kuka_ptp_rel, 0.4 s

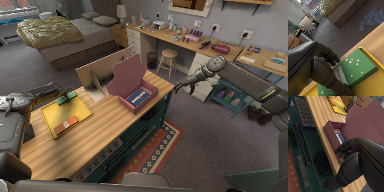R joints 74 51 -74 86 109 -70 -55, 537 -205 971, 0 0 -100, 11 99 0, 64, tips 13 1 104, 18 78 105, 4 78 105, -10 79 102, -23 79 90. L joints 75 50 -118 39 65 -27 72, 604 596 823, 9 11 -99, -67 -73 -14, 59, tips 13 9 104, 18 -62 106, 4 -63 105, -11 -63 102, -23 -84 88. Torso joints 734. Base. Camera 129 -8 1402, 65 4 -76, 5 -100 -1

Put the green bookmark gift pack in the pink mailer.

R: GRIP(64.6)
L: PTP_REL {A1 2.04, A2 3.16, A3 -0.93, A4 7.83, A5 -7.53, A6 -2.42, A7 7.71}
L: GRIP(57.5)
